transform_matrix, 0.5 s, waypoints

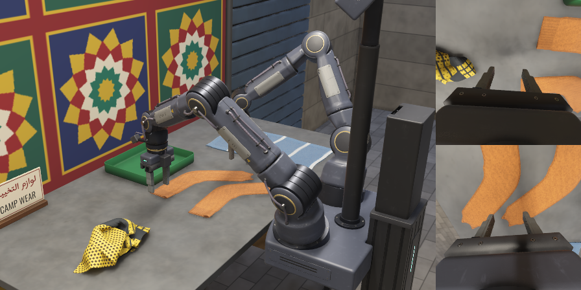R 452 -161 899, 0 0 -100, 100 -5 0, 63. L 557 175 904, -1 0 -100, -5 -100 0, 61. Base. Camera -469 1388 1714, 51 -77 -39, -83 -55 1
right matrix: 0.053 0.999 -0.004 0.452 0.999 -0.053 -0.001 -0.161 -0.001 -0.004 -1.000 0.899; gripper: 0.063
left matrix: 0.999 -0.053 -0.009 0.557 -0.053 -0.999 0.004 0.175 -0.009 -0.003 -1.000 0.904; gripper: 0.061
base: 0.000 0.000 0.000

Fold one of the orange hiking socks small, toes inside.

right matrix: -0.494 0.869 -0.006 0.455 0.869 0.494 -0.002 -0.213 0.001 -0.006 -1.000 0.873; gripper: 0.048
left matrix: 0.997 -0.076 0.004 0.626 -0.076 -0.997 0.000 0.082 0.004 0.000 -1.000 0.874; gripper: 0.046
